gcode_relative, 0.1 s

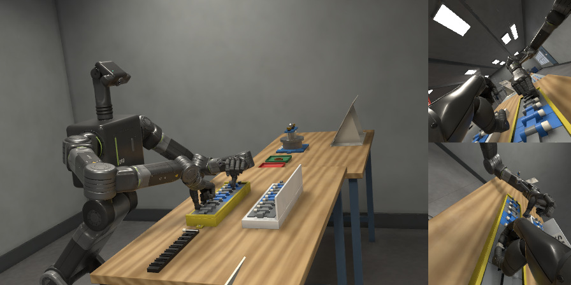R 405 -57 34, 1 12 -99, 2 99 12, 2, tips 18 33 107, 18 57 108, 7 44 68, -10 41 60, -22 40 54. L 477 61 102, 8 -82 -57, -6 57 -82, 22, tips 17 -22 107, 17 -73 108, 6 -44 74, -10 -40 66, -21 -39 59. Base. Camera 1112 -1604 580, -37 91 -18, 93 36 -11

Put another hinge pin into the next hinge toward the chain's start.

T1 G91 G1 X-2.6 Y-0.4 Z0.2 A0.0 B0.0 C0.0 S4.5
T1 M100 (index) -0.1 1.5 0.4
T2 G91 G1 X0.0 Y0.0 Z0.0 A0.0 B0.0 C0.0 S21.6
